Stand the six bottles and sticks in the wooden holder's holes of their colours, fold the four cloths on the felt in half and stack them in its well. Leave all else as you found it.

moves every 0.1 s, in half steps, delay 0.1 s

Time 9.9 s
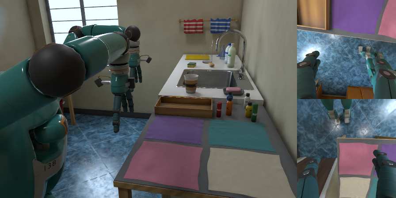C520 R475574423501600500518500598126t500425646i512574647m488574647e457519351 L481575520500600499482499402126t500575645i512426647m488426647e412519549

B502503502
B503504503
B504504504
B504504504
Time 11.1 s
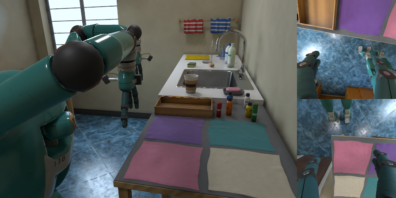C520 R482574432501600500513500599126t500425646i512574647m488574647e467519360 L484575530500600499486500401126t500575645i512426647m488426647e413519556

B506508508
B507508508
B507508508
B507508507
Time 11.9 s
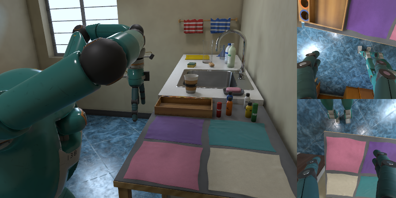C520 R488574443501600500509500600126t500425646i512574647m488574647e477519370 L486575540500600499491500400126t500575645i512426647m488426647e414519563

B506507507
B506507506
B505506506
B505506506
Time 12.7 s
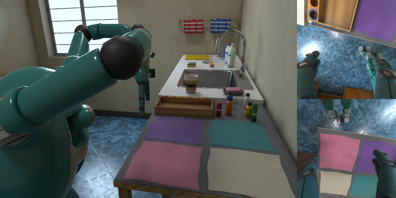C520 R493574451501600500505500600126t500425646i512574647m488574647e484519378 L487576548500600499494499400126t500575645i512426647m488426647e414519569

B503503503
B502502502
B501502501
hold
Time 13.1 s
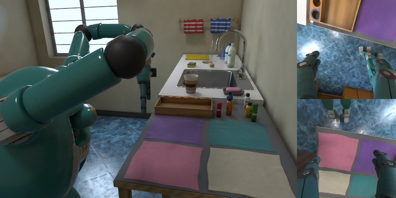C520 R494574453501600500505500600126t500425646i512574647m488574647e485519380 L487576550500600499495499400126t500575645i512426647m488426647e414519570

hold
hold
hold
hold
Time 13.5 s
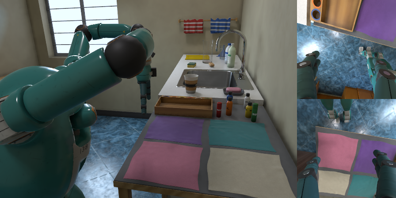C520 R494574453501600500505500600126t500425646i512574647m488574647e485519380 L487575550500600500495500400126t500575645i512426647m488426647e414519570

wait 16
B500501500
B501505500
B503511500
B505517500
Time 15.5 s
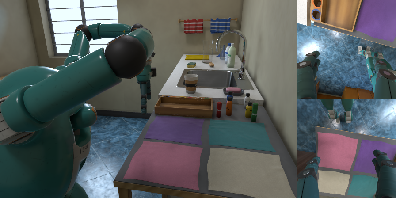C520 R494574454501600500505500600126t500425646i512574647m488574647e486518382 L487575551501600500495500400126t500575645i512426647m488426647e415519572

B506523500
B507528500
B507531500
B508533501
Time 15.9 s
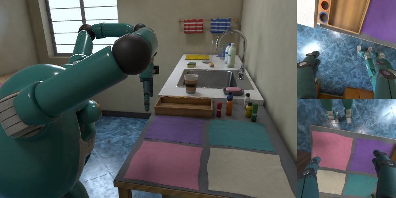C520 R497574465501600500505500600126t500425646i512574647m488574647e489519393 L491575562500600500495500400126t500575645i512426647m488426647e418519584

B508534501
B508534500
B508532500
B508529500
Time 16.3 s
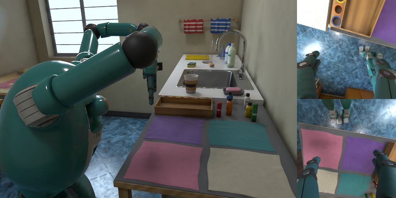C520 R502574480501600500504500600126t500425646i512574647m488574647e493519408 L495575577500600499495500400126t500575645i512426647m488426647e423519598

B506524500
B505519500
B503514500
B502508500
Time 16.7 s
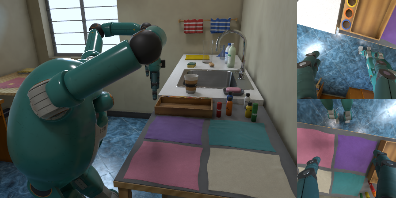C520 R505574490501600500504500600126t500425646i512574647m488574647e496518417 L498576587500600499495499400126t500575645i512426647m488426647e425519607

B502503502
B505504507
B510509516
B516515525
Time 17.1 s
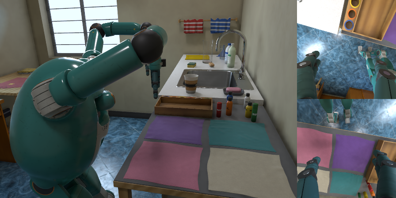C520 R506574493501600500503500600126t500425646i512574647m488574647e500518421 L497575590501600500497500400126t500575645i512426647m488426647e425519610

B521521533
B525526540
B529530546
B532533551
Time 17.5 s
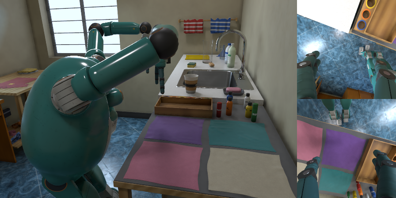C520 R514574513501600500492500600126t500425646i512574647m488574647e517519443 L495575608501600500508500400126t500575645i512426647m488426647e420519621

B534535555
B536537558
B537538559
B537538559
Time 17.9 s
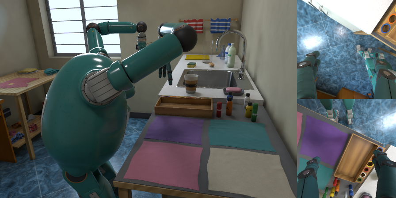C520 R522574545501600500475500597126t500425646i512574647m488574647e537518477 L487575636501600500525500403126t500575645i512426647m488426647e411519636

B536537558
B533535555
B531533551
B528529545
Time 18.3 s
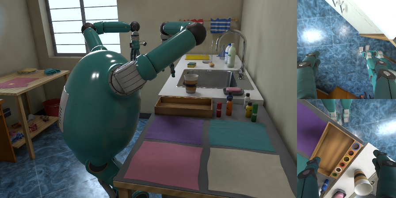C520 R524574580501600500459500591126t500425646i512574647m488574647e551519514 L474576663501600500541499409126t500575645i512426647m488426647e399519649

B525525539
B520520532
B515515525
B510509516
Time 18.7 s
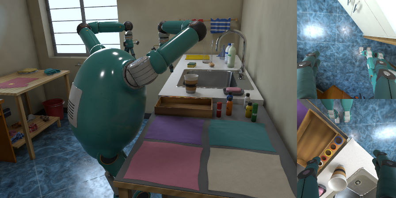C520 R523574602501600500449500586126t500425646i512574647m488574647e556519537 L464576679501600500551499414126t500575645i512426647m488426647e391519655

B505504507
hold
hold
hold
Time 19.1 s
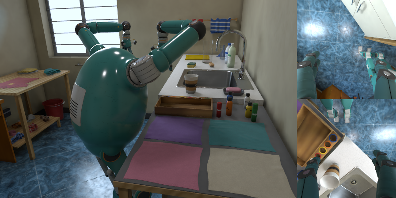C520 R522574605501600500447500585126t500425646i512574647m488574647e557518540 L461575681501600500553499415126t500575645i512426647m488426647e390519656

hold
hold
hold
hold
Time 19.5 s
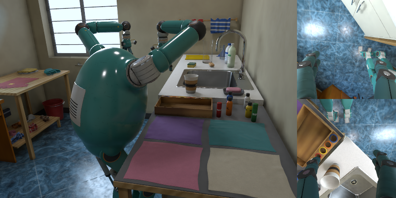C520 R522574605501600500447500585126t500425646i512574647m488574647e557519540 L461575681501600500553500415126t500575645i512426647m488426647e390519656

R511500490500504500500t500502500i500498500m500498500
R523500481500508500500t500511500i500489500m500489500
R531500474500512500500t500512500i500488500m500488500
R535500471500514500500t500510499i500489499m500489499
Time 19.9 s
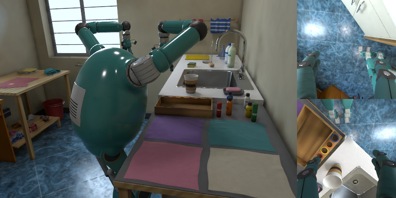C520 R525574603501600500450500587118t500432646i512567647m488567647e559519535 L461575681501600500553499415126t500575645i512426647m488426647e390519656

R540500467500516500500t500507499i500490499m500490499
R544500462500516500500t500506500i500489500m500489500
R549500458500518500500t500506500i500488500m500488500e520496447
R552502455498520501500t500506500i500487500m500487500
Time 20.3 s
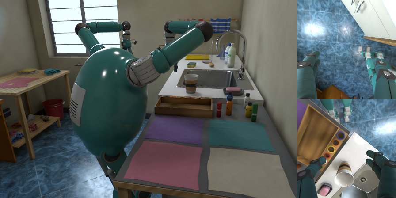C520 R534574595501600501461500592094t500442646i512553647m488553647e564519525 L461575681501600500553499415126t500575645i512426647m488426647e390519656

R553500452498522501500t500507500i500488500m500488500
R557500451500522500500t500508500i500488500m500488500
R560502448500524500500t500509500i500488500m500488500
R563502444500526500500t500509500i500488500m500488500
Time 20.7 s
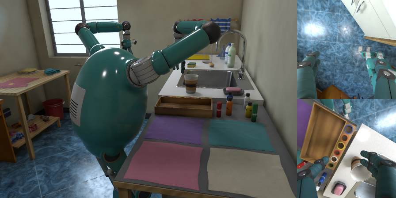C520 R547574584500600501478500597071t500450646i512539647m488539647e569520511 L461575681501600500553499415126t500575645i512426647m488426647e390519656

R565502442500526500500t500509500i500495500m500495500e507502428
R566502439500526500500t500509500i500495500m500495500
R568502439499526498500t500512500
R570504438497528499500t500508500i500499500m500499500
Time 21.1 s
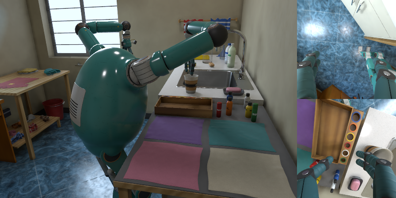C520 R561575571500600501498499600052t500461646i512530647m488530647e570522495 L461575681501600500553499415126t500575645i512426647m488426647e390519656

R569502436498528501500t500508499i500492499m500492499
R568504434500528500500t500503500i500499500m500499500
R570504432500528500500t500509498i500494499m500494499e491506437
R569504430500528500500t500502500i500502500m500502500e487506443
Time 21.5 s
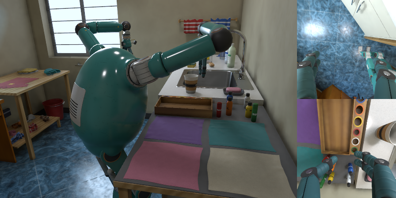C520 R576576556500600500519500598039t500470645i512526646m488526646e569525481 L461575681501600500553499415126t500575645i512426647m488426647e390519656

R567506430499528498500e486506448
R567508430499528498500
R566506433500526500500
R562512434498526501500
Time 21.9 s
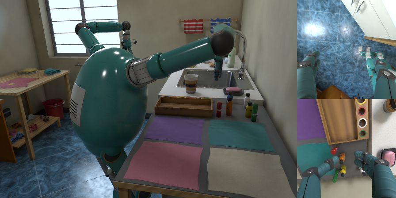C520 R591577541500600501540499592038t500472645i512527646m488527646e566527470 L461575681501600500553500415126t500575645i512426647m488426647e390519656

R561510437499526498500
R560512441499524498500
R558512446500524500500
R553514450500524500500
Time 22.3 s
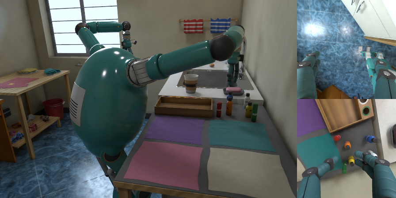C520 R604580527500600500557500583039t500472645i512527646m488527646e564530465 L461575681501600500553499415126t500575645i512426647m488426647e390519656

R550514455499522498500
R548518460499520498500
R543524466500518500500
R540532467500518500500e505506502
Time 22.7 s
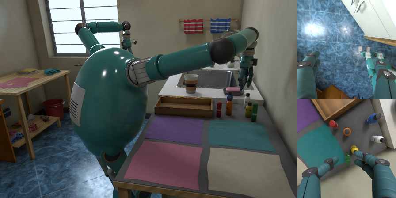C520 R615583517500600500569500572039t500472645i512527646m488527646e564532463 L461575681501600500553500415126t500575645i512426647m488426647e390519656

R535534473499516498500e505506502
R530532477499514498500e505508502
R525530481500512500500e506510504
R520520485500510500500
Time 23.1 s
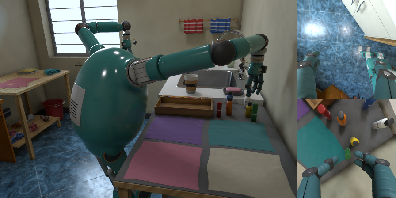C520 R623591511500600500577500563039t500472645i512527646m488527646e565534464 L461576681501600500553499415126t500575645i512426647m488426647e390519656

R512512492
hold
hold
hold
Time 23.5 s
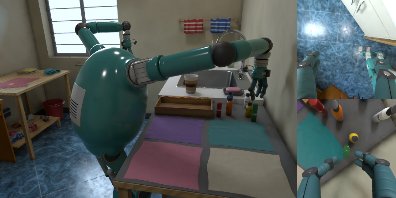C520 R625593510500600500579500561039t500472645i512527646m488527646e566534465 L461575681501600500553500415126t500575645i512426647m488426647e390519656

R501508497
R502516495
R501522496
R501526497
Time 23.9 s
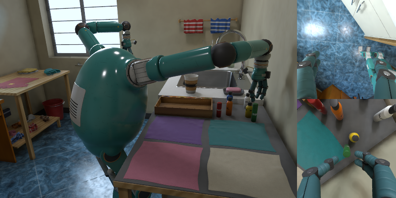C520 R625596509500600500579500561039t500472645i512527646m488527646e566535464 L461575681501600500553500415126t500575645i512426647m488426647e390519656

R502530499
R500532500
R498530501
R498530501
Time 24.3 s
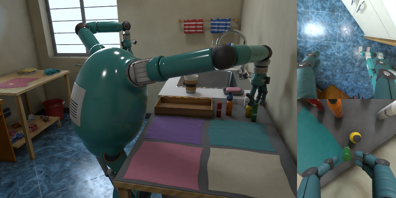C520 R625602509500600500579500561039t500472645i512527646m488527646e566537464 L461575681501600500553500415126t500575645i512426647m488426647e390519656

R500524500
R500518500
R500510500
hold
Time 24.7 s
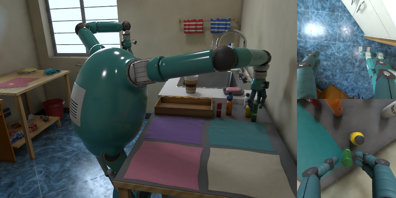C520 R625607509500600500579500561039t500472645i512527646m488527646e567539464 L461575681501600500553500415126t500575645i512426647m488426647e390519656

hold
Rt500504500i500496500m500496500
hold
Rt500504500i500496500m500496500
Rt500504500i500496500m500496500
Rt500504500i500496500m500496500
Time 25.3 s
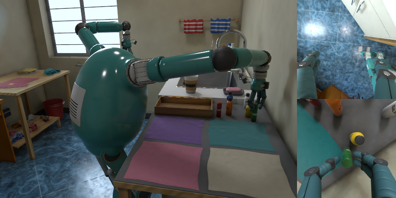C520 R625607509500600500579500561030t500476645i512523646m488523646e567539464 L461575681501600500553500415126t500575645i512426647m488426647e390519656

Rt500504500i500496500m500496500
Rt500504500i500496500m500496500
Rt500504500i500496500m500496500
Rt500504500i500496500m500496500
Rt500504500i500496500m500496500
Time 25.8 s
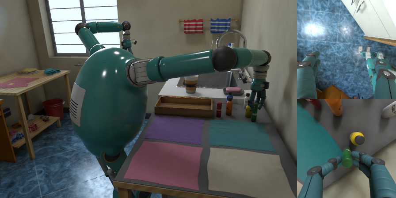C520 R625606509500600500579500561019t500482645i512518646m488518646e567539464 L461575681501600500553500415126t500575645i512426647m488426647e390519656

Rt500499500i500501500m500496500
Rt500501500i500499500m500501500
Rt500505498i500497499m500498499
Rt500509497i500494498m500496498
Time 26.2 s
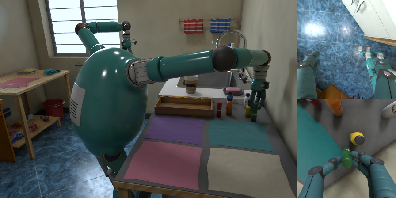C520 R625606509500600500579500561018t500482645i512518647m488516647e567539464 L461575681501600500553500415126t500575645i512426647m488426647e390519656

Rm500495498
Ri500494498
Rt500506498
hold
hold
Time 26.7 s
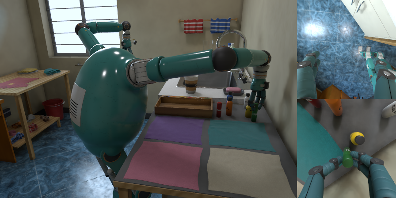C520 R625607509500600500579500561015t500484645i512517646m488516646e567539464 L461575681501600500553500415126t500575645i512426647m488426647e390519656

R500486500
R500472500
R500462500
R500458500
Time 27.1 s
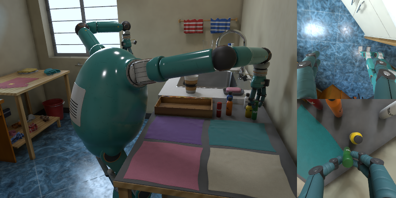C520 R625601509500600500579500561016t500484645i512517646m488516646e566537464 L461575681501600500553500415126t500575645i512426647m488426647e390519656

R502452499
R500452500
R500452500e498480505
R500452500
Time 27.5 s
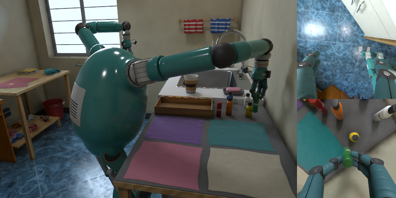C520 R625591509500600500579500561016t500484645i512517646m488516646e566534464 L461575681501600500553500415126t500575645i512426647m488426647e390519656

R501456502500498500500
R499462503500496500500
R493464511500490500500
R483468525500484500500
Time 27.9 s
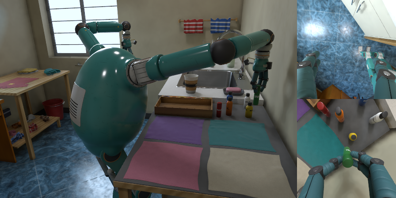C520 R624582510500600500577500564015t500484645i512517646m488516646e565531465 L461575681501600500553500415126t500575645i512426647m488426647e390519656

R469472545498482501500
R459478559498482501500
R456486564500482500500
R457494559500482500500e505490513
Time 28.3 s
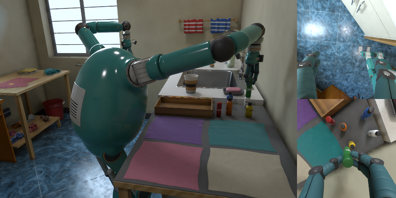C520 R616577522500600500567500574015t500484645i512517646m488516646e566530468 L461575681501600500553500415126t500575645i512426647m488426647e390519656

R458498557500480500500e506490517
R459502559501480502500e506492519
R459506559501482502500e508496523
R459504559500480500500e508496523
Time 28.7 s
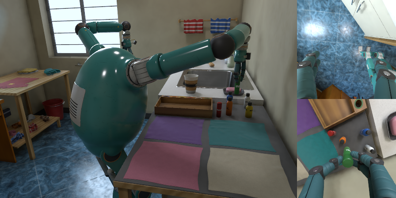C520 R607578534500600499556500583015t500484645i512517646m488516646e567528473 L461576681501600500553500415126t500575645i512426647m488426647e390519656

R458506557502480499500e508496525
R458510557501482502500
R461508553501482502500
R461510553500480500500
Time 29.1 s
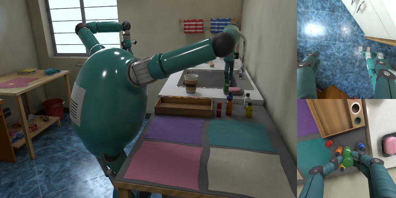C520 R598579547500600500543500590015t500484645i512517646m488516646e569528479 L461575681501600500553500415126t500575645i512426647m488426647e390519656

R463512551500482500500
R463512551503484501500
R463516551503484501500
R463522551500484500500e505496540
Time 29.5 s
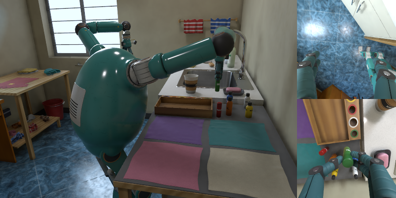C520 R590582558500600500531500595015t500484645i512517646m488516646e571528486 L461575681501600500553500415126t500575645i512426647m488426647e390519656

R465524546500490500500e505498539
R468524543500496500500
R476530529500498500500
R486528520
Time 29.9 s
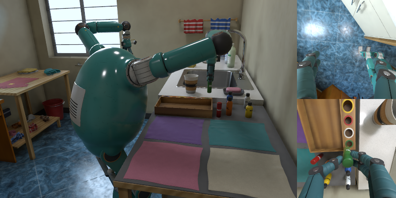C520 R583588567500600500525500597015t500484645i512517646m488516646e572529494 L461576681501600500553500415126t500575645i512426647m488426647e390519656

R492526509
R497526503
R498528501
R500526500
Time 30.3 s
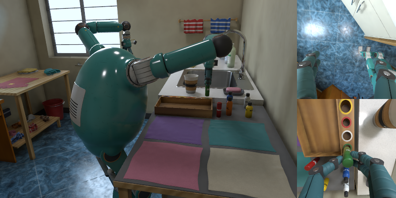C520 R582594569500600500525500597015t500484645i512517646m488516646e573532495 L461575681501600500553500415126t500575645i512426647m488426647e390519656

R500514500
R500504500
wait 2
R501502502
R501504504
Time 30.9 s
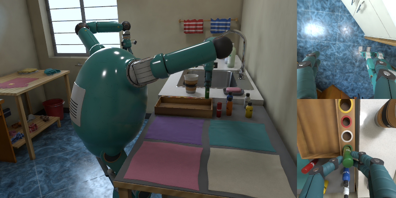C520 R582596569500600500525500597015t500484645i512517646m488516646e574533495 L461575681501600500553500415126t500575645i512426647m488426647e390519656

R501506504
R503508501
R502510499
R500512500
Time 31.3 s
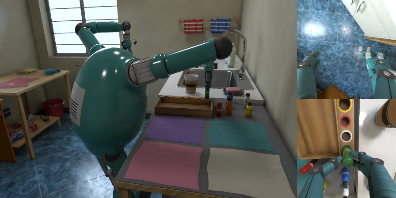C520 R583597569500600500525500597015t500484645i512517646m488516646e574534496 L461575681501600500553500415126t500575645i512426647m488426647e390519656

R500514500
R500516500
R500516500
R500516500
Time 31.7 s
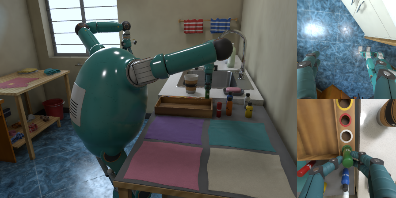C520 R583601569500600500525500597015t500484645i512517646m488516646e574535496 L461575681501600500553500415126t500575645i512426647m488426647e390519656

R500512500
R500508500
hold
hold
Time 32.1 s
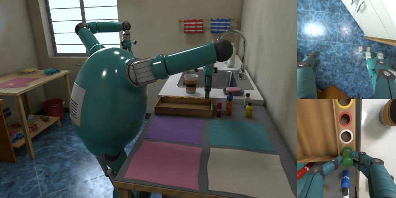C520 R583603569500600500525500597015t500484645i512517646m488516646e575536496 L461575681501600500553500415126t500575645i512426647m488426647e390519656

R500500500
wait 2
R500504500
R500508500
hold
R500502500
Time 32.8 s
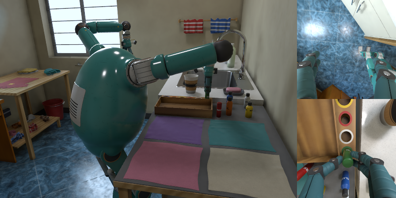C520 R583604569500600500525500597015t500484645i512517646m488516646e575537496 L461575681501600500553500415126t500575645i512426647m488426647e390519656

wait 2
Rt500503499i500497499m500498499
Rt500501500i500499500m500499500
Rt500498500i500502500m500502500
Rt500497500i500503500m500503500
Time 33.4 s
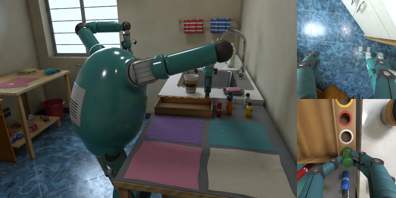C520 R583604569500600500525500597017t500483645i512518647m488516646e575537496 L461575681501600500553500415126t500575645i512426647m488426647e390519656

Rt500496500i500504500m500504500
Rt500493500i500506500m500507500
hold
hold
